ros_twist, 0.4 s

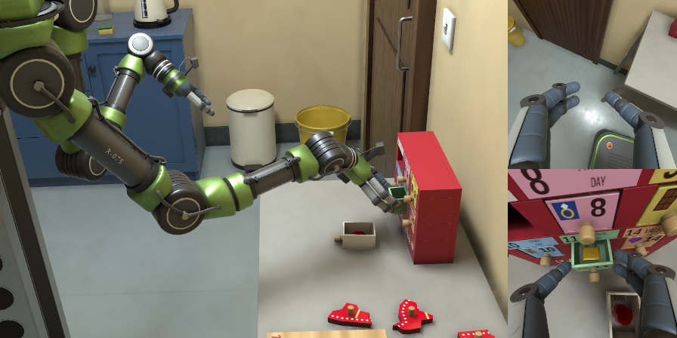R 773 -16 100, 69 -13 -71, -19 -98 0, 61, tips 0 -40 145, 12 38 147, -12 38 147. L 385 395 198, 63 13 -76, 21 -98 0, 36, tips 0 27 146, 12 -26 147, -12 -26 147. Base. Camera 309 -1229 920, 10 86 -50, 99 -15 -6

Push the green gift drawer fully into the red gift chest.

right_twist: {linear: {x: -0.040, y: 0.027, z: -0.011}, angular: {x: 0.01, y: 0.09, z: 0.02}}
right_gripper: {position: 0.050}
right_thumb: {thumb_x: 0.000, thumb_y: 0.007, thumb_z: 0.000}
right_index: {index_x: 0.000, index_y: -0.007, index_z: 0.000}
right_middle: {middle_x: 0.000, middle_y: -0.007, middle_z: 0.000}
left_twist: {linear: {x: 0.000, y: 0.000, z: 0.000}, angular: {x: 0.00, y: 0.00, z: 0.00}}
left_gripper: {position: 0.036}
left_thumb: {thumb_x: 0.000, thumb_y: 0.000, thumb_z: 0.000}
left_index: {index_x: 0.000, index_y: 0.000, index_z: 0.000}
left_middle: {middle_x: 0.000, middle_y: 0.000, middle_z: 0.000}
cmd_vel: {linear: {x: 0.000, y: 0.000}, angular: {z: 0.000}}
